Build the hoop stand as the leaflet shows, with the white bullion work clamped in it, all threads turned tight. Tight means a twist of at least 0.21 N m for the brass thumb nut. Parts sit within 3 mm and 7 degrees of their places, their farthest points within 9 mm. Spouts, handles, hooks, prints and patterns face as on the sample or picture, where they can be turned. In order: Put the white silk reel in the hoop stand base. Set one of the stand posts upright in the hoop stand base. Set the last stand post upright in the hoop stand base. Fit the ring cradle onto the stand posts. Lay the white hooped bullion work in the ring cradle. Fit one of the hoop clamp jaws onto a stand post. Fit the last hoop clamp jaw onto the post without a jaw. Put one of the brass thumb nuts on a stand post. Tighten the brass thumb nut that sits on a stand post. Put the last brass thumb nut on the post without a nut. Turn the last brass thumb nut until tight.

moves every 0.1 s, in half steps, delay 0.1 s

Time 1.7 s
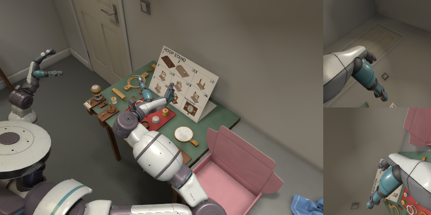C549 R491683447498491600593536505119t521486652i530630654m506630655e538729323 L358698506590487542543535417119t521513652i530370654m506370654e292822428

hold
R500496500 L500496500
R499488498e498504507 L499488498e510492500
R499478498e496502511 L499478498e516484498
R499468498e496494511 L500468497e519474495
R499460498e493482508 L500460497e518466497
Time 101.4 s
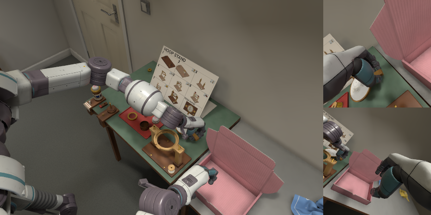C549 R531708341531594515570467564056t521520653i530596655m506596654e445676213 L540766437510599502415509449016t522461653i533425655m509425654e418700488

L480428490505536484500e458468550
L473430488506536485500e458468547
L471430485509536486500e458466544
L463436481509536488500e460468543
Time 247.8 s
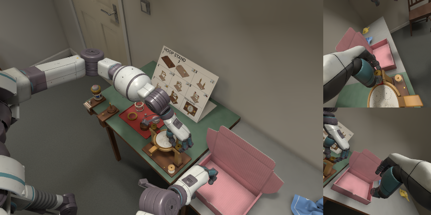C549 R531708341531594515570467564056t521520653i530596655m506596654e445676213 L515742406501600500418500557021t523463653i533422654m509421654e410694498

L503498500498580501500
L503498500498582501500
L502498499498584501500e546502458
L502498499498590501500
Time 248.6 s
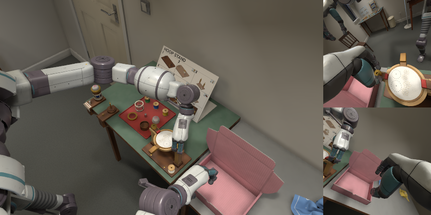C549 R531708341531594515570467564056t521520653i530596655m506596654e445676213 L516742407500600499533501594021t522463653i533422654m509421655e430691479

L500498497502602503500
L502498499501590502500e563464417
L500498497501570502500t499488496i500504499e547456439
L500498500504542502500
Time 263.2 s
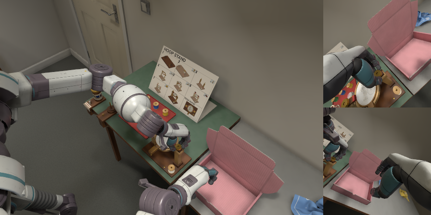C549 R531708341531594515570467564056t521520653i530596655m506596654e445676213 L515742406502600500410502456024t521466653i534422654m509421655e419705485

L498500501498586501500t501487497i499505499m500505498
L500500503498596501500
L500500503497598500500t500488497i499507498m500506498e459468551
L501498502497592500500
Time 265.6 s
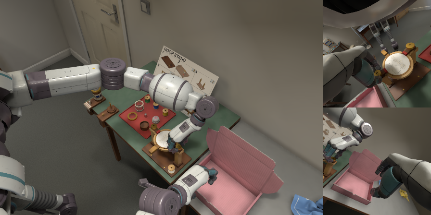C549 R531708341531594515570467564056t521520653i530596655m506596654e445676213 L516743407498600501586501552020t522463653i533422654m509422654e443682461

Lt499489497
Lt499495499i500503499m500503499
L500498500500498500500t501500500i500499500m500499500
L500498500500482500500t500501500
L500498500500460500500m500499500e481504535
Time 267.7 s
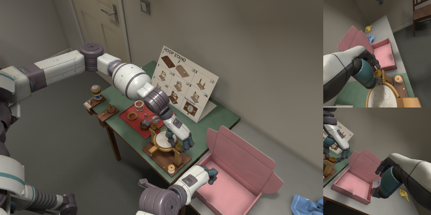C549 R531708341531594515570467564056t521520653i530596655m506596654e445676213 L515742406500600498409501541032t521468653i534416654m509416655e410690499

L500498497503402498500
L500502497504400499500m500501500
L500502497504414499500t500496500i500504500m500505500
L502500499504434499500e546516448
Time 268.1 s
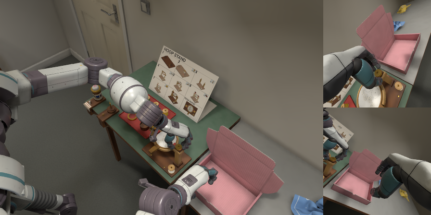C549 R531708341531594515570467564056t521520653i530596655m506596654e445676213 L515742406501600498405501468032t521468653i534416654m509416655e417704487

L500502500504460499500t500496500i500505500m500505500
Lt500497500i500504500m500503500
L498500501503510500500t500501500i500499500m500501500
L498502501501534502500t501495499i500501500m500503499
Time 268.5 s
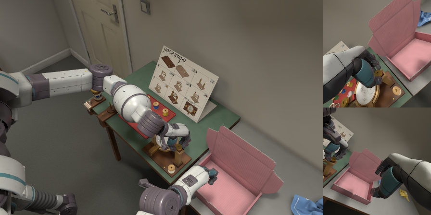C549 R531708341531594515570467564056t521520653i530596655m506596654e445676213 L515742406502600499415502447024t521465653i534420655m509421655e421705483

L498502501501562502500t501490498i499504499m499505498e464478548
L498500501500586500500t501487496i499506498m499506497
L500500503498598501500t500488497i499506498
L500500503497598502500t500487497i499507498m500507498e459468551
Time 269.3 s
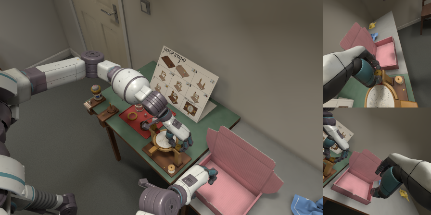C549 R531708341531594515570467564056t521520653i530596655m506596654e445676213 L515743406501600500410500545020t522463653i533421654m509423654e410695498

L502500499496578501500
L503498500497580502500
L503498500498582501500
L502498499498586501500e552504453
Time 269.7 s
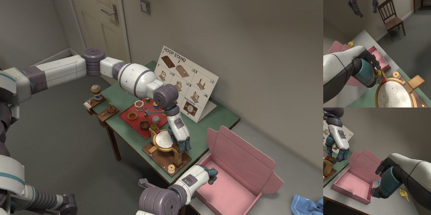C549 R531708341531594515570467564056t521520653i530596655m506596654e445676213 L515742407500600500452500588020t522463653i533421654m509423654e415693495

L502498499500592503500
L502498499500598503500
L502498496500602503500e580484414
L502498496500604503500e582464410
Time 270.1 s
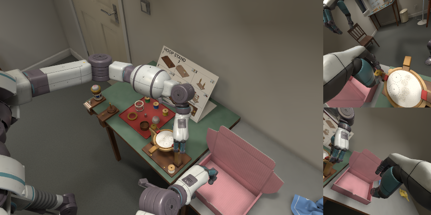C549 R531708341531594515570467564056t521520653i530596655m506596654e445676213 L516743407500600499514501599020t522463653i533421654m509423654e427693481

L500498497502604503500
L500498497502598503500t499488497e571460408
L500498497502580503500e556460425
L500498500501558502500e540452450
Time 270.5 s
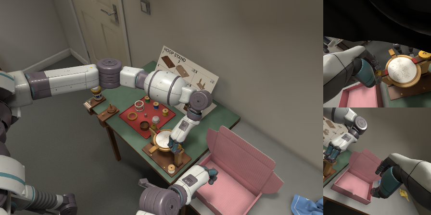C549 R531708341531594515570467564056t521520653i530596655m506596654e445676213 L516743406499600499568501573020t522463653i533421654m509423655e438687468

L498498501501532502500
hold
hold
hold
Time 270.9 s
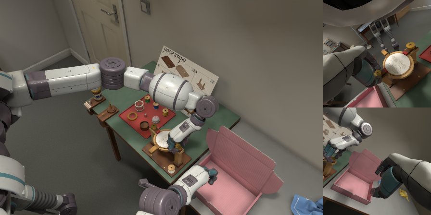C549 R531708341531594515570467564056t521520653i530596655m506596654e445676213 L516743406499600500585501552021t521463653i533421654m509422655e443681462

Lt500490498i500505499m500505498
L499498498500502500500t500495499i500502500m500503499
L499498498500500500500t500500499i499500500m499500500
L500498500500484500500t500501500i499499500m500499500
L501500502502460499500
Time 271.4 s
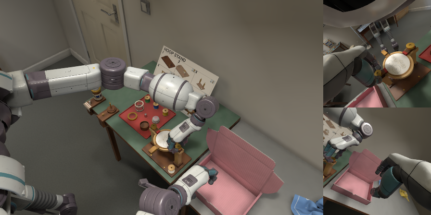C549 R531708341531594515570467564056t521520653i530596655m506596654e445676213 L516743406499600500585501552022t521464653i534421655m509422655e443681462

L500500503502432499500i500499500m500499500e463512561
L498500504500412500500t500501500i500498500m500498500
L498500504497402500500t500504500i500495500m500496500e433518596
L497502502497398500500
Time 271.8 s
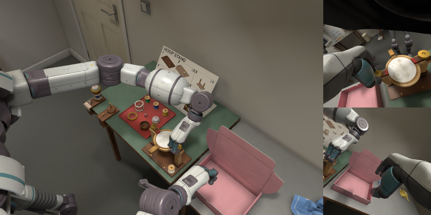C549 R531708341531594515570467564056t521520653i530596655m506596654e445676213 L516742406499600502558500582025t520465653i533419655m509420655e437683472

L497500502499398498500t501502500i500498500m500496500e421506595
L498496501498398497500
L497498500498406497500e431476575
L497504500498412497500i501500500e444464562
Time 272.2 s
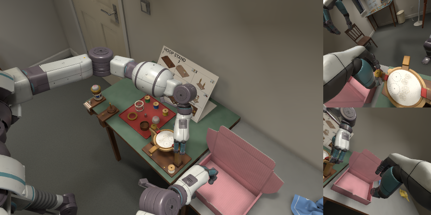C549 R531708341531594515570467564056t521520653i530596655m506596654e445676213 L516742407499600501483499599032t521469653i533416655m509416655e420683493

L500500500498420497500
L497500500498426497500
L496502498498432497500e474488525
L496502498500432497500e475532514
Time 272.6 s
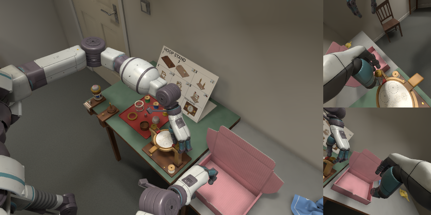C549 R531708341531594515570467564056t521520653i530596655m506596654e445676213 L515742406499600499435500576032t521468653i534416655m509415655e413677500

L498502497500428497500e478584497
L499502498500422497500e481620482
L500500500500414497500e495612466
L500504500502408499500
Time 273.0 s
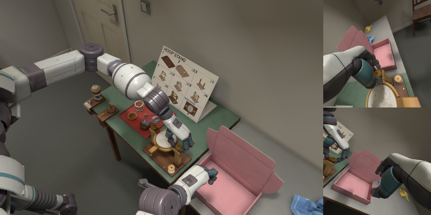C549 R531708341531594515570467564056t521520653i530596655m506596654e445676213 L515742406500600499409501541032t521468653i534416655m509415655e410690499

L503498498503402498500
L500500497504400499500t500499500i500502500m500502500
L499502496504414499500t500496500i500505500m500505500e550526437
L500502497504434499500t500495500i500505500m500506500
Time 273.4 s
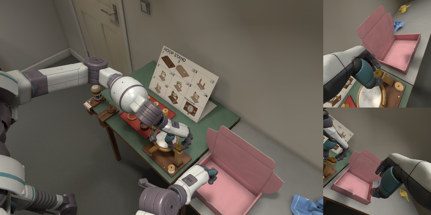C549 R531708341531594515570467564056t521520653i530596655m506596654e445676213 L515742406501600498403501476032t521468653i534416655m509416655e415703490

L500502500504460499500i500505500m500506500
L498504501503482500500t500496500
L498502501503508500500t500498500m500502499
L498502501501532502500t501492498i499504499m500504498
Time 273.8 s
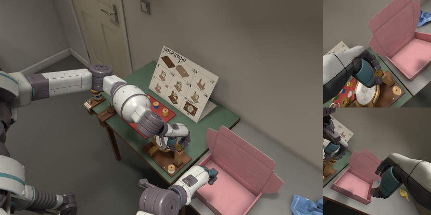C549 R531708341531594515570467564056t521520653i530596655m506596654e445676213 L515742406503600500415502447023t521465653i534421655m509421655e420705483

L498502501501560502500t501488497i499506498m500506497e466476548
L500502503500582503500t501490497i499505498m500505498
L500500503498594501500t500490497i499507498m500506498
L500500503497598500500e457470553
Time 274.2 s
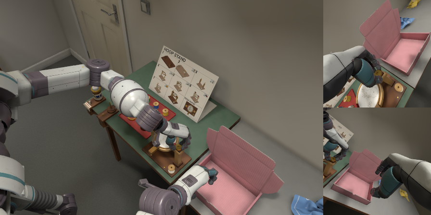C549 R531708341531594515570467564056t521520653i530596655m506596654e445676213 L515742406501600501402501480021t522463653i534422655m509422655e415701490

L501500502497594500500t500488497m500507497e471456545
L502500503496586501500m500507498e486452531
L502498503496580501500
L501498502496580501500m500506498
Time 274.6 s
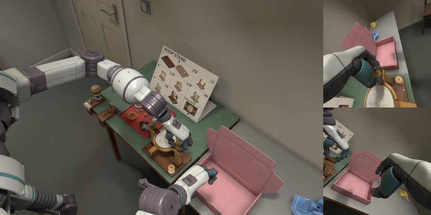C549 R531708341531594515570467564056t521520653i530596655m506596654e445676213 L515742406501600501410500543020t522463653i534423654m509422654e410694498

L502500499496580501500
L503500500498580501500t500490498
L503500500498580501500i499506499m500505498
L502498499498574501500i499505499
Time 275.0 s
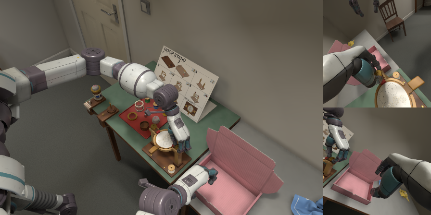C549 R531708341531594515570467564056t521520653i530596655m506596654e445676213 L515742406500600499445501583020t522463653i534422655m509422655e413692497

L500500500498562501500t499491498
L500498500498544501500t499492498m500504498e531498471
L499500498500522503500t498493499i499504499
Lt498496499i499502499m500502499
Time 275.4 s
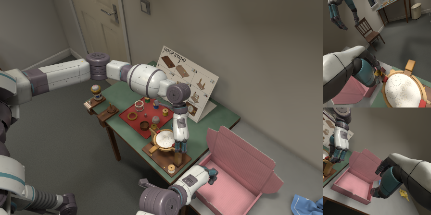C549 R531708341531594515570467564056t521520653i530596655m506596654e445676213 L515742406500600499487501599021t522464653i534422655m509422655e420693489

L499500498
hold
Lt498494498i500504499m500503499
Lt499492498
L500500500t499491498i500505499m500504499
Lt499490498i499505499
hold
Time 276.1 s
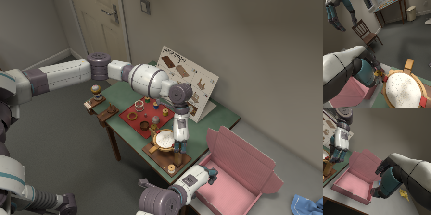C549 R531708341531594515570467564056t521520653i530596655m506596654e445676213 L515742406499600499487501599021t522463653i534422655m509422655e420693489

Lt498492498m500505498
Lt498493498m500504498
Lt498494499i499504499
L501500502500504500500t498495499i499503499m500503499
L501500502500514500500
L500500500500526500500
L500502500500534500500i500503499
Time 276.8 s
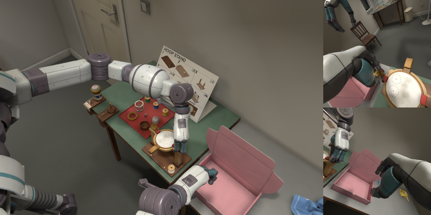C549 R531708341531594515570467564056t521520653i530596655m506596654e445676213 L515742406499600499493501600022t522464653i534422655m509422655e421693488

L498500501500538500500
L500500500500538500500
L500500500500536500500
L500500500501536502500e530486470
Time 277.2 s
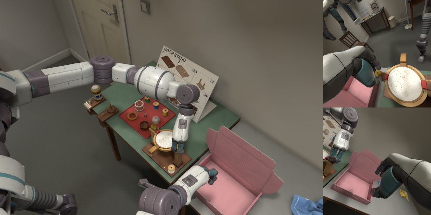C549 R531708341531594515570467564056t521520653i530596655m506596654e445676213 L515742406499600499518501598021t522464653i534422655m509422655e426693483

L498500501501536502500
L500500500501536502500
L498502501501536502500
L498500501501536502500
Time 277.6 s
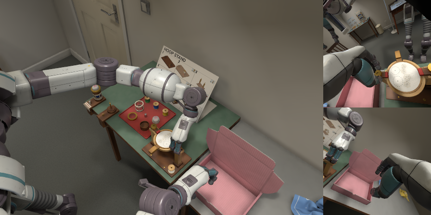C549 R531708341531594515570467564056t521520653i530596655m506596654e445676213 L516742406499600499542501591021t522464653i534422655m509422655e431691477

L500500503500536500500
L500500500500536500500
L500502500501536502500e525482466
L500502500501538502500
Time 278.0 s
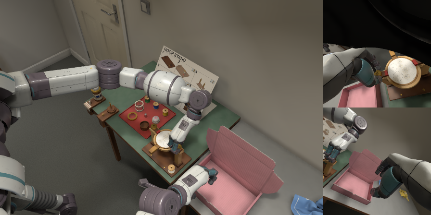C549 R531708341531594515570467564056t521520653i530596655m506596654e445676213 L515742406499600500565501576021t522464653i534423655m509422655e437689469

L501500502501538502500
L500502500501536502500e523476470
L498500501502534499500e521464479
L498500501502522499500
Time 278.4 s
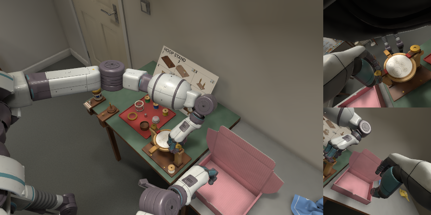C549 R531708341531594515570467564056t521520653i530596655m506596654e445676213 L515742406498600500582501557021t522464653i534423655m509422655e442684463

hold
hold
hold
hold
hold
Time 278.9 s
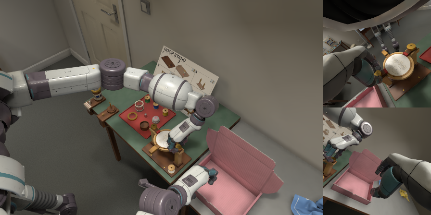C549 R531708341531594515570467564056t521520653i530596655m506596654e445676213 L516742406499600501584501554021t522464653i534423654m509422655e442683462

hold
hold
L500500500
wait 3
Li500501500m500502500
L498500501500502500500t499498499m500501500
Lt500501500i500500499m500500499
L498502501500504500500i500499500m500499500
L500502500500500500500m500499500e502486503
